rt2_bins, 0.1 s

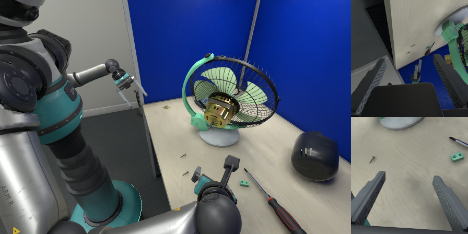R 430 -274 79, 37 66 -66, 66 -69 -31, 80. L 273 200 125, 39 -75 -53, 89 17 42, 80. Camera 256 -515 507, 22 78 -58, 95 -30 -3

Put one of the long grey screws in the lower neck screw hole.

0 128 128 121 128 128 128 0 128 128 121 128 128 128 0
